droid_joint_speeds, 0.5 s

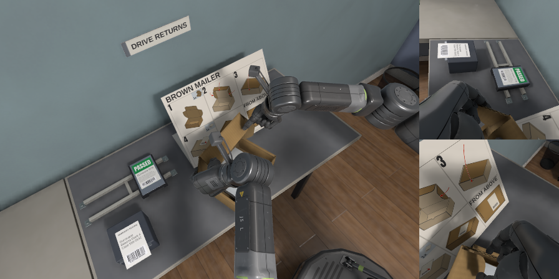R joints 114 13 -83 58 74 -100 144, 682 -89 1018, 41 43 -80, 2 -89 -46, 18, tips 15 25 124, 15 71 126, 7 43 74, -10 41 66, -21 39 59. L joints 116 26 -93 79 65 -81 146, 700 118 1015, 56 -46 -69, -33 -89 33, 27, tips 15 -17 124, 16 -76 125, 6 -43 70, -9 -41 62, -22 -40 56. Torso joints 180. Base. Camera 435 330 1644, 41 -39 -82, -77 -64 -8

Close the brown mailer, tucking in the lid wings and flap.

[0.00, 0.00, 0.00, 0.01, 0.00, 0.00, 0.00, 0.83, 0.000, 0.000, 0.000, 0.000, -0.004, -0.001, 0.000, 0.000, 0.000, 0.000, 0.000, 0.000, 0.000, 0.000, 0.000, 0.00, 0.00, 0.00, 0.00, 0.00, 0.00, 0.00, 1.00, 0.001, -0.026, -0.007, 0.002, 0.028, -0.008, 0.000, -0.001, -0.006, -0.001, -0.002, -0.005, 0.001, -0.002, -0.006, 0.000, 0.000, 0.000, 0.000]
